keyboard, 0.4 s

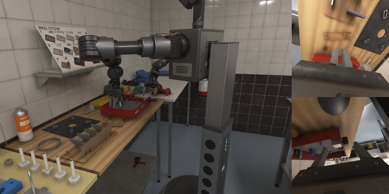R 16 428 1444, -24 71 -66, 94 0 -34, 82. L -214 382 1064, -17 98 6, -94 -18 29, 13. Camera 513, -1 30 95, 100 2 0

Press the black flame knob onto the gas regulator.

R> a8 f21 s19 j1
